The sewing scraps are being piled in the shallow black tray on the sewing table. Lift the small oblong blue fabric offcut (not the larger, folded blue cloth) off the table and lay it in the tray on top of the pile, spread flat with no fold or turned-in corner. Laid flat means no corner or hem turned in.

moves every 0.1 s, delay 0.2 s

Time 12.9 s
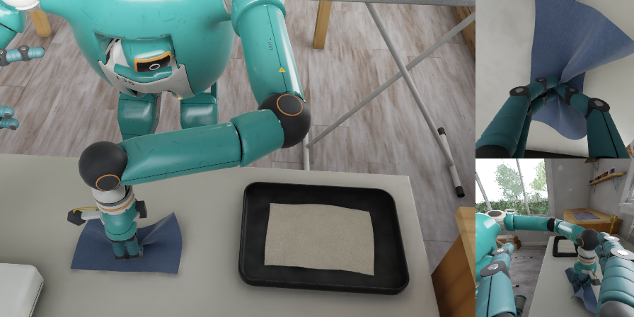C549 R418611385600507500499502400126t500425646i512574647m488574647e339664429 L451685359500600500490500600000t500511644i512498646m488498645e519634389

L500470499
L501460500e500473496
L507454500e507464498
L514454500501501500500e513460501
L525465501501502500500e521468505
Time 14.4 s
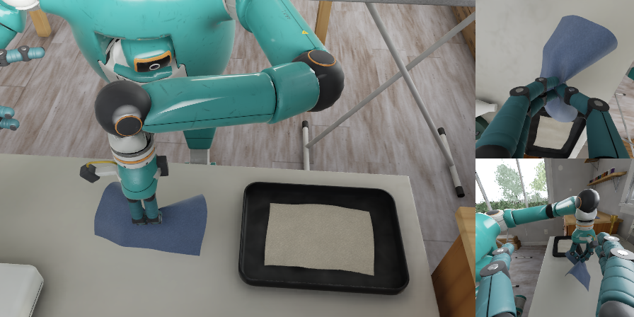C549 R418611385600507500499502400126t500425646i512574647m488574647e339664429 L463657359500600500493500600000t500511644i512498646m488498645e530614390

hold
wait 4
L519499501500502500500
L539499502500503500500
L549499502501504500500
L550499502501504500500
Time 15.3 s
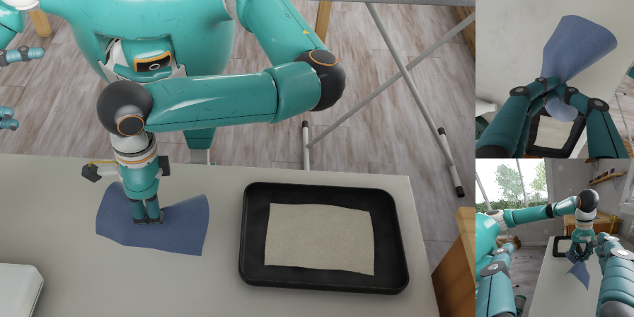C549 R418611385600507500499502400126t500425646i512574647m488574647e339664429 L469657359500600500494500600000t500511644i512498646m488498645e537614393

L550499502500504500500
L550499503500504500500
L551499503500505500500
L551499503500505500500
L550499503501504500500
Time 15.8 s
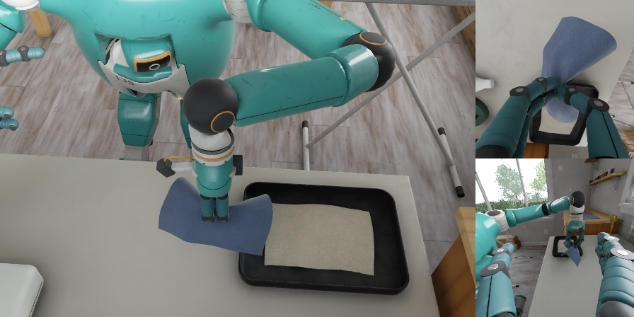C549 R418611385600507500499502400126t500425646i512574647m488574647e339664429 L497656360500600500502500600000t500511644i512498646m488498645e558613406

L550499502501503499500
L551500502500503499500
L551503503500503500500
L547511503500502500500e517492527
L540520503
